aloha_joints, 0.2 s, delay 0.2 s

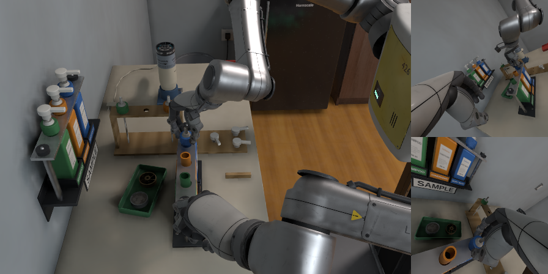R joints 111 25 -98 103 85 -93 144, 619 38 970, 1 -1 -100, 69 -73 1, 24, tips 15 30 134, 26 70 135, 6 71 135, -11 47 60. L joints 82 106 -79 114 143 -30 -42, 587 393 1064, 30 -30 -91, -64 64 -42, 30, tips 15 -28 134, 26 -73 135, 7 -74 135, -11 -43 71. Torso joints 638. Base. Camera 575 807 1638, 0 -75 -66, -100 2 -2
[1.437, 1.844, -1.372, 1.990, 2.490, -0.528, -0.726, 0.29, 0.015, -0.028, 0.134, 0.026, -0.073, 0.135, 0.007, -0.074, 0.135, -0.011, -0.043, 0.071, 1.945, 0.436, -1.717, 1.798, 1.483, -1.624, 2.518, 0.23, 0.015, 0.030, 0.134, 0.026, 0.070, 0.135, 0.006, 0.071, 0.135, -0.011, 0.047, 0.060, 0.638, 0.000, 0.000, 0.000]

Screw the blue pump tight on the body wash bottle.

[1.438, 1.845, -1.372, 1.991, 2.487, -0.529, -0.723, 0.29, 0.014, -0.027, 0.134, 0.026, -0.073, 0.135, 0.007, -0.074, 0.135, -0.011, -0.043, 0.071, 1.931, 0.515, -1.733, 1.913, 1.320, -1.503, 2.324, 0.26, 0.015, 0.029, 0.134, 0.026, 0.071, 0.135, 0.006, 0.072, 0.135, -0.011, 0.046, 0.060, 0.637, 0.000, 0.000, 0.000]
